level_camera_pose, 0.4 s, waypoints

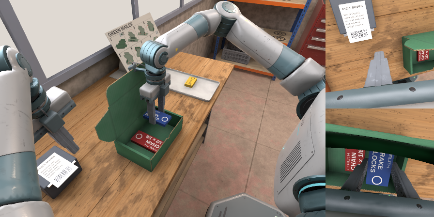R -25 515 536, 0 100 0, 51 -1 86, 55. L -244 414 308, 9 99 15, 51 -17 85, 0. Base. Camera 606, 0 66 75, 100 0 0
R494629384500600500551499586055 L439603327509599515551483585000 B500500500

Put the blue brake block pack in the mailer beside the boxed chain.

R494645384500600500551499586052
